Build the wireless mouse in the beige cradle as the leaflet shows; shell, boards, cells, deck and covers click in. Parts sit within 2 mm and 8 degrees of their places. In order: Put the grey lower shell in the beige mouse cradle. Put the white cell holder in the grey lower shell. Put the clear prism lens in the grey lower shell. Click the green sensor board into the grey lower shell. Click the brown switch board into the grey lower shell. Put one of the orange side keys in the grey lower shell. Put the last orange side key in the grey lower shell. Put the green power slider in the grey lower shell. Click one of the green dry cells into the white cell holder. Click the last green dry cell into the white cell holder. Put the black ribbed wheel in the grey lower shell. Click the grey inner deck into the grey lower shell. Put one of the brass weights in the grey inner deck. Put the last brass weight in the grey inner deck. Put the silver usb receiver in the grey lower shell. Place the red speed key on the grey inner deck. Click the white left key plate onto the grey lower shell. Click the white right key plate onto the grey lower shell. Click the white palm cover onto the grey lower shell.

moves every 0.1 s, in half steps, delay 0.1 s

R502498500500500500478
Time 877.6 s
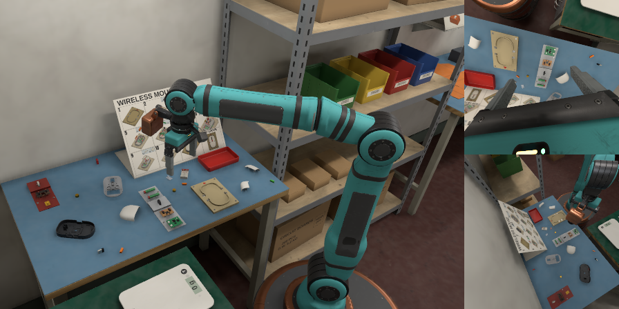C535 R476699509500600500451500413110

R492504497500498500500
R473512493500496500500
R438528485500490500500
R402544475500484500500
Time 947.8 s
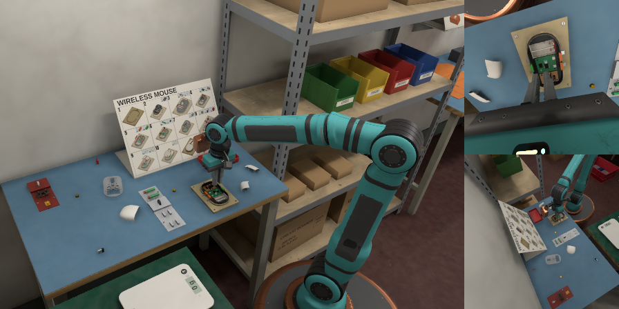C535 R500743543500600501418500443010

R346494488502502502539
R346498488
R346500488
R346502490502500504500
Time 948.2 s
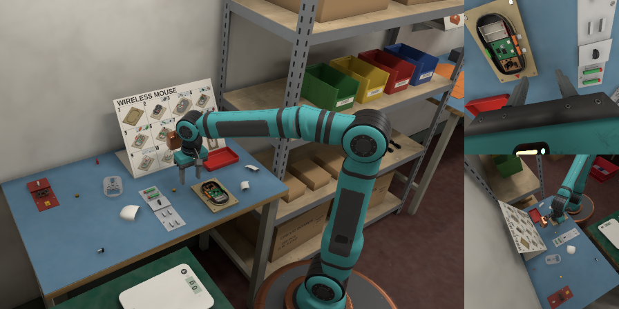C535 R474742542500600502418501443055

R350506489
R370518491
R398528492
R437530495
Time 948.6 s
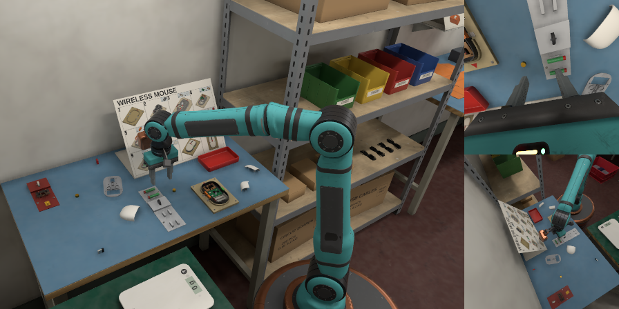C535 R450744540499600503418501443055

R471524497
R492512501
R500508500
hold
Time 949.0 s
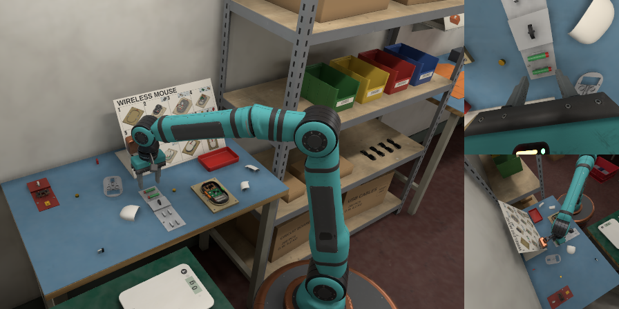C535 R444748540498600503418500443055

hold
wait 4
R504496502
hold
hold
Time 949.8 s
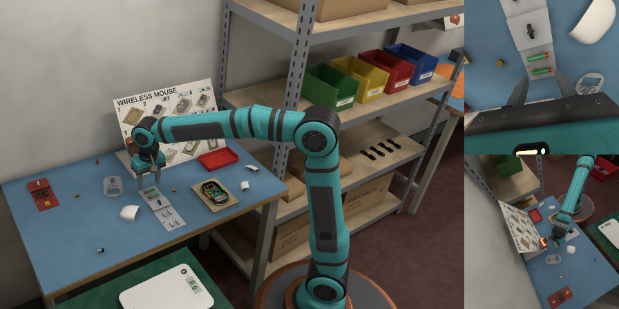C535 R444749540498600503418500443055

hold
hold
R500514500
R500528500500498500500
R500534500
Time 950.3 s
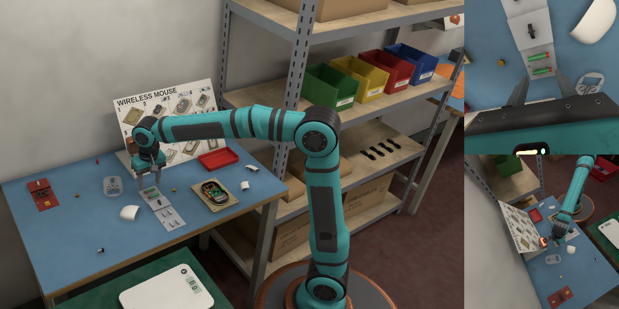C535 R444749540498600503418500443055

R500526500
R502514500
hold
hold
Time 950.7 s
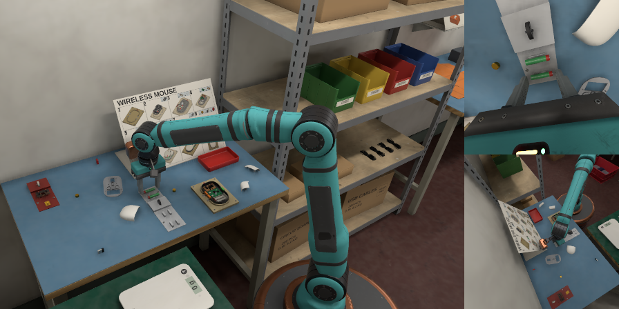C535 R444754540498600503418500443055

hold
R502496500500500500481
hold
hold
